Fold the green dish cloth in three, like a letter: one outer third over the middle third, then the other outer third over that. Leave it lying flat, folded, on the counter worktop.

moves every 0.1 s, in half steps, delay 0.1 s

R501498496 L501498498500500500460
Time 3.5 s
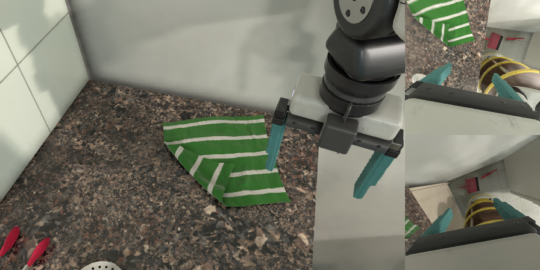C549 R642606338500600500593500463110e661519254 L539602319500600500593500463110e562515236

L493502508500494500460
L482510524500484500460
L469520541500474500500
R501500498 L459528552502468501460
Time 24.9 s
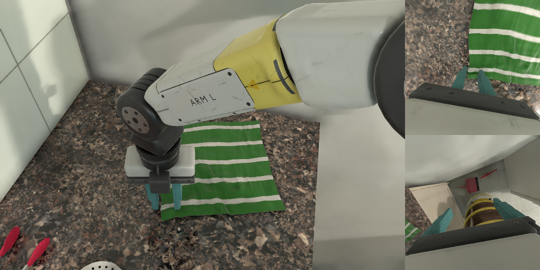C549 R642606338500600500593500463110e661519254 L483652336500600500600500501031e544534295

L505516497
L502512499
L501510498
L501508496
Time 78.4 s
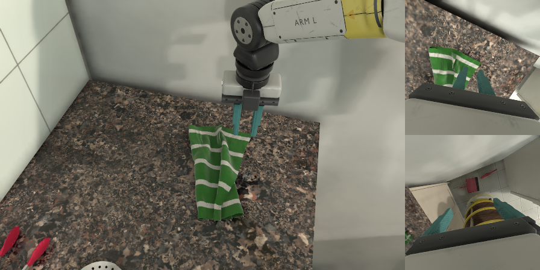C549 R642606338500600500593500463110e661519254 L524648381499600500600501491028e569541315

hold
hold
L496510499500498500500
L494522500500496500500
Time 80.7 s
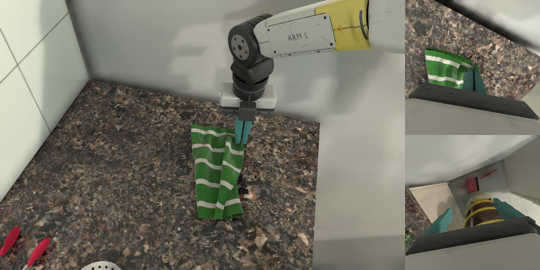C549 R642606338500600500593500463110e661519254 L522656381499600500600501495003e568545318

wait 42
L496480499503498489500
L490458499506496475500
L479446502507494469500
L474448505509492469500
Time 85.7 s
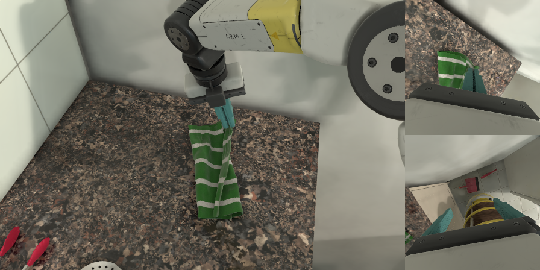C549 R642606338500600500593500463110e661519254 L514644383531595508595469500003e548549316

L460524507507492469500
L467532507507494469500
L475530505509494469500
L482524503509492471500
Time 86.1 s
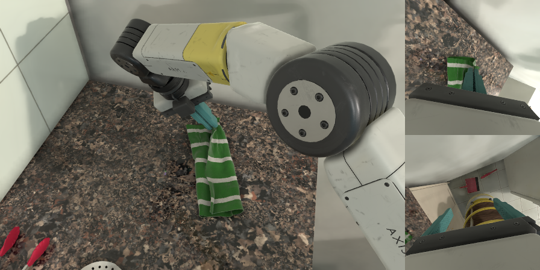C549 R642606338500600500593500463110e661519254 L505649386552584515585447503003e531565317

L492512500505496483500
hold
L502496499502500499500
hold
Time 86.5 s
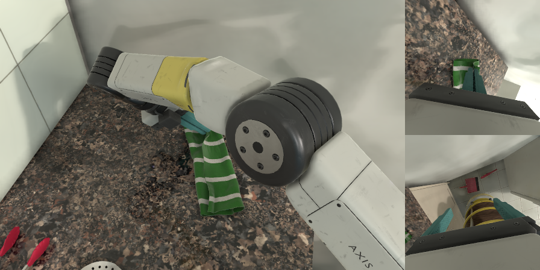C549 R642606338500600500593500463110e661519254 L503652386562576520577436503003e523575317

hold
hold
L501498496500500500511
hold
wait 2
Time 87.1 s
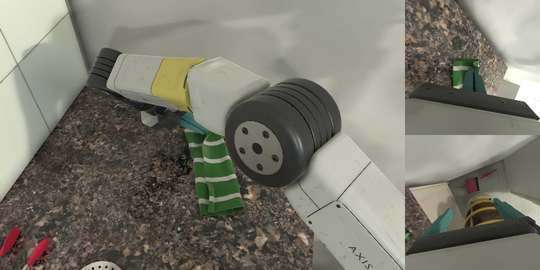C549 R642606338500600500593500463110e661519254 L502652386563575520576436502003e523575316

hold
L502498499
L499494498499500504500
L495486496497498510500
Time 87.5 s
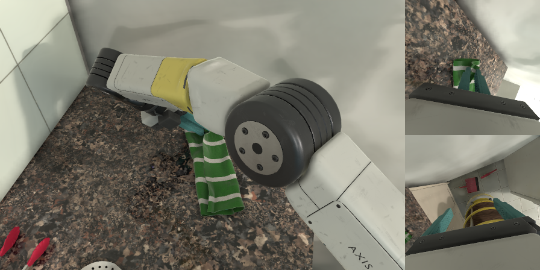C549 R642606338500600500593500463110e661519254 L502652386563575520576436503014e523575316

L490476493493498515500
L486468492492498520500
L484462491492498527500
L489458488490498526500e546454506
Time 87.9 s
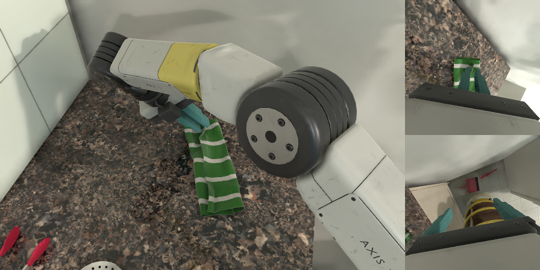C549 R642606338500600500593500463110e661519254 L500648386554582518583444506014e527570316

L494458486491498524500
L498464487491498522500
L501474490495498517500
L502488494
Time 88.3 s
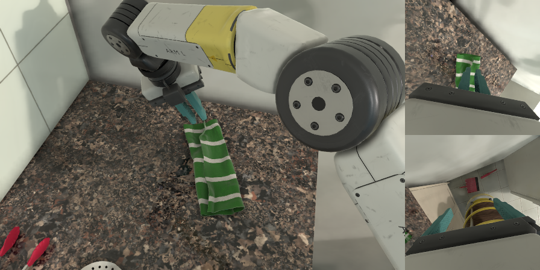C549 R642606338500600500593500463110e661519254 L498640384537592513591461511014e536559316

hold
hold
hold
L503496497
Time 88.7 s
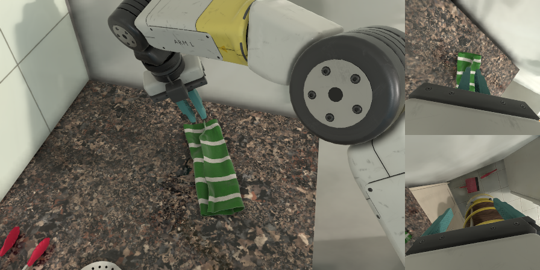C549 R642606338500600500593500463110e661519254 L498638383534593512593464512014e538557316

L502498499499500502487
L509504505498500508500
L520514510493500517500
L528524517491498524500
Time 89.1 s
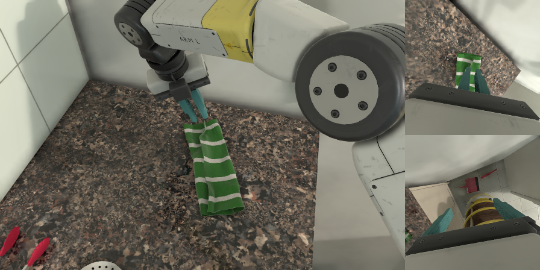C549 R642606338500600500593500463110e661519254 L500640385529595510595470512014e542556317

L530532519489498530500
L525540516490498534500
L518546510490498534500
L510542503491498529500
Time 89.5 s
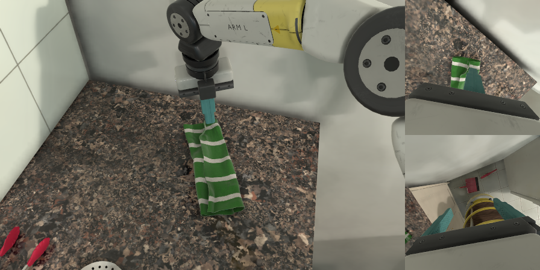C549 R642606338500600500593500463110e661519254 L505648388508600503598492515000e553554321

L504534499493498523500
L501524498496498513500
L501516498499500504513
L495508496501500498500
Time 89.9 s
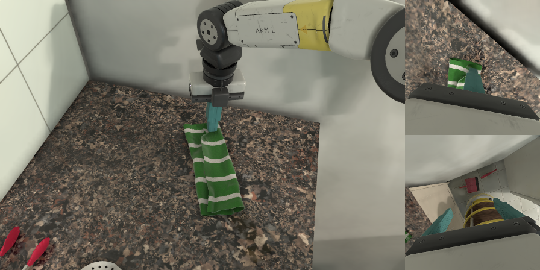C549 R642606338500600500593500463110e661519254 L506655389494600499598506516000e562555325

L489502495501500496527
L487500494499500496500
L487500494499500496531
L487500494
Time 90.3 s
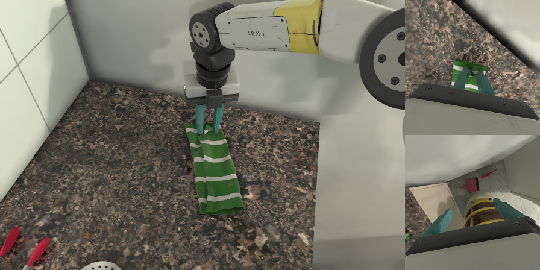C549 R642606338500600500593500463110e661519254 L503656388497600499599503516041e558557326

L487500494
hold
hold
L501486496
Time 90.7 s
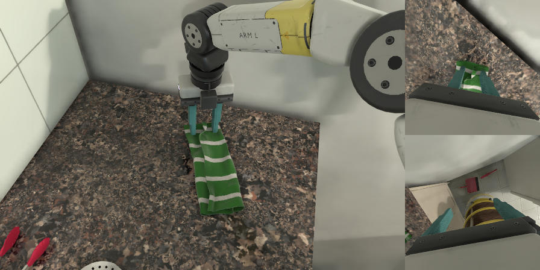C549 R642606338500600500593500463110e661519254 L501656388498600499599502516041e557558326

L501470496501500498500
L502448492
L504434487501500498500
L507436483501500498500
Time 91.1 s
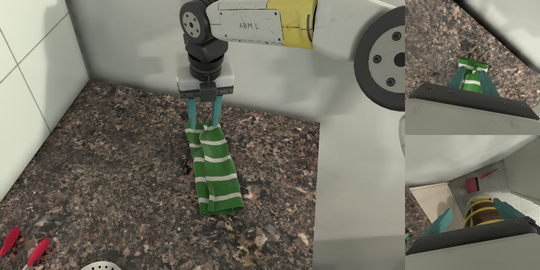C549 R642606338500600500593500463110e661519254 L501648387499600499599501517041e557555324

L508448481e510478486
L506470487e508490494
L504488495e502500501
Le499506504
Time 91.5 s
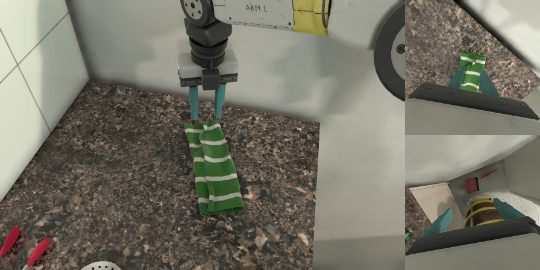C549 R642606338500600500593500463110e661519254 L502639385499600499599501517041e558550320

hold
L503498497500502500460
L509502497501508502500
L517508499501516504500
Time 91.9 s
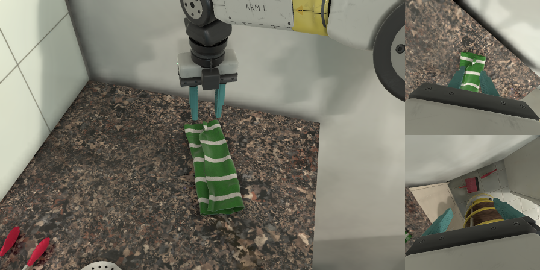C549 R642606338500600500593500463110e661519254 L502639385499600499599501515041e558550320

L521516498502526507500
L523522499501532511500
L523528499501534511500
L517532499503534511500
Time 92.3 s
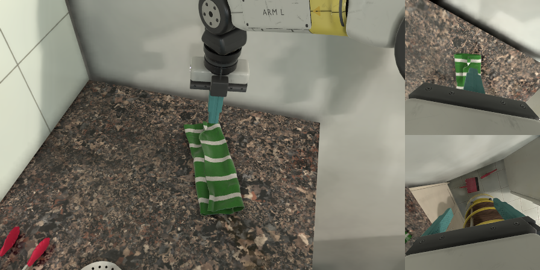C549 R642606338500600500593500463110e661519254 L507644385493600501600507495000e562547319

L509534497503534511500
L505532497501534511500
L502528499501530511500
L501524498502522509500
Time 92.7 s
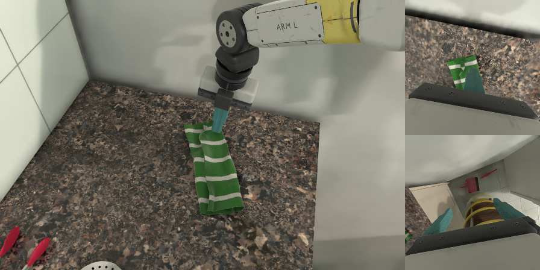C549 R642606338500600500593500463110e661519254 L508651385486599505594515470000e565545318

L499518498501512504500
L499514498500504500512
L496508499498500493500
L491502502495500488524
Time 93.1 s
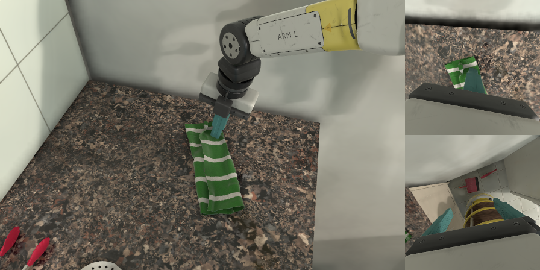C549 R642606338500600500593500463110e661519254 L508655385484599506591517462000e565545319

L487502502496500486500
L489500503496500486536
L491502502495500488500
L491504503497500491512
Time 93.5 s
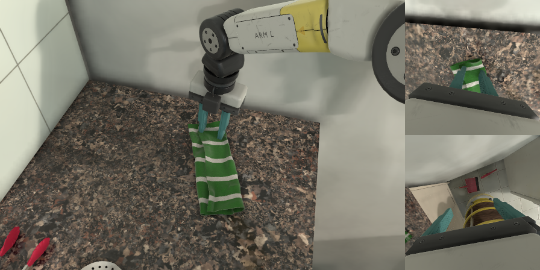C549 R642606338500600500593500463110e661519254 L505655386494600502592506462036e559550320

L487504502498500493500
L489502501
L494502500499498498500
L498500499
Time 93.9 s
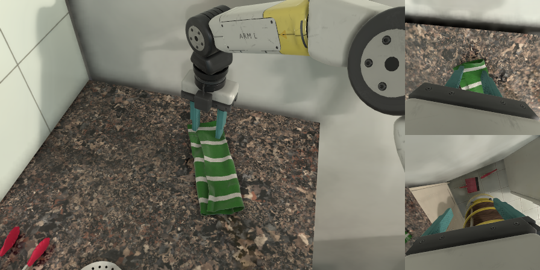C549 R642606338500600500593500463110e661519254 L503656387499600501592502461048e554554322

L499488498
L499472496
L500450492
L500436485e513476485
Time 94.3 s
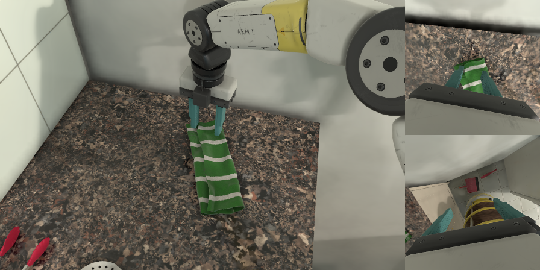C549 R642606338500600500593500463110e661519254 L503652387499600500592501462048e554554322

L497436482
L498450480
L498470485
hold
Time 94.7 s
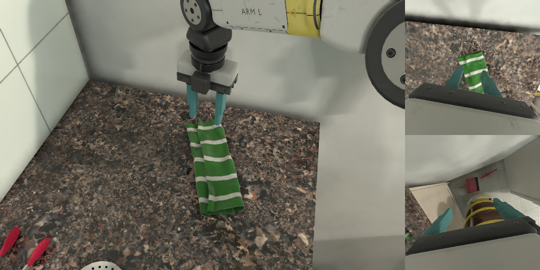C549 R642606338500600500593500463110e661519254 L502640384499600500592501462048e555548318

hold
hold
L506482481500496500538
L510464461502490501500
L513448437502484501500
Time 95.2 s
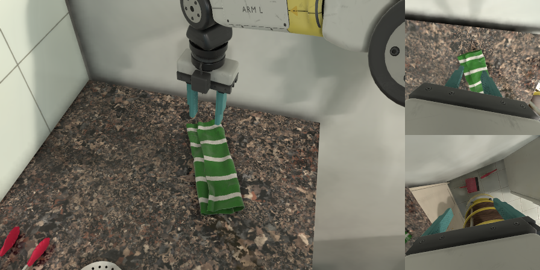C549 R642606338500600500593500463110e661519254 L502639383499600500593501463048e556546316

L518444420500478500500
L519448416498478499500
L517458422498480499500
L513470435498484499500
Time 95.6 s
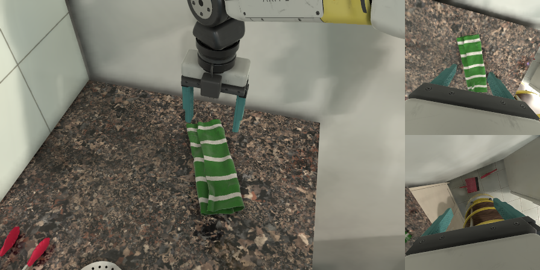C549 R642606338500600500593500463110e661519254 L505628367499600501597501477086e561532302

L511478449498488499500
L507488471
hold
L501498498500500500500
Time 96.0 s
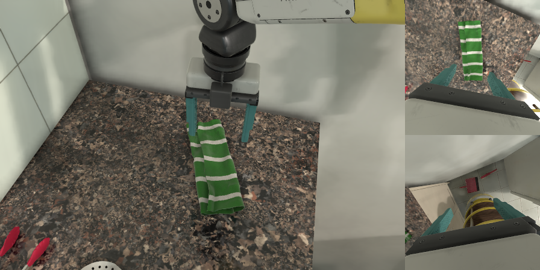C549 R642606338500600500593500463110e661519254 L508623357499600500599501486086e563526293

hold
hold
hold
hold
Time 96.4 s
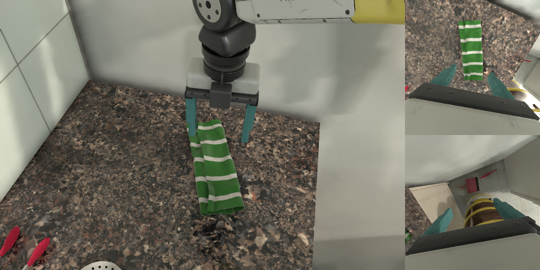C549 R642606338500600500593500463110e661519254 L507623357499600500599501486086e563526293

hold
hold
hold
hold
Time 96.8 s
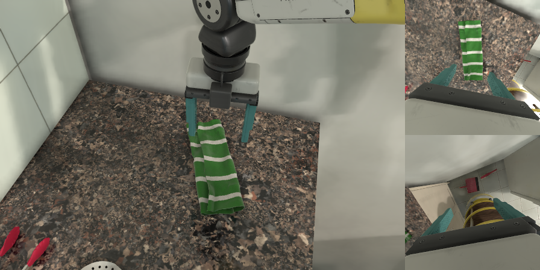C549 R642606338500600500593500463110e661519254 L507623357499600500599501486086e563526293

done
